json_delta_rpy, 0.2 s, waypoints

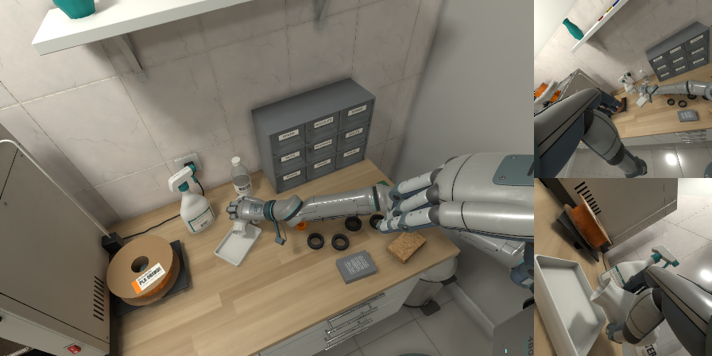R 850 -116 79, 57 -12 -82, 78 40 48, 56, tips 14 10 123, 21 78 123, 4 83 123, -12 84 119, -29 81 107. L 360 68 596, 0 0 -100, -97 24 0, 93, tips 15 10 122, 21 -103 119, 4 -105 123, -13 -106 119, -28 -102 98. Camera 422 270 861, 41 -55 -73, -86 -49 -12

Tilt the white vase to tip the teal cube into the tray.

{"right": {"position": {"x": -3.1, "y": 4.7, "z": -1.1}, "rotation": {"roll": -8.0, "pitch": -3.1, "yaw": -0.8}, "grip": 0.44, "thumb": {"thumb_x": -3.1, "thumb_y": 17.0, "thumb_z": -3.0}, "index": {"index_x": 0.4, "index_y": -7.7, "index_z": -0.7}, "middle": {"middle_x": 0.0, "middle_y": -7.7, "middle_z": -1.0}, "ring": {"ring_x": 0.4, "ring_y": -3.2, "ring_z": -0.2}, "little": {"little_x": -0.2, "little_y": -1.4, "little_z": 0.0}}, "left": {"position": {"x": 0.4, "y": -0.9, "z": 0.0}}}
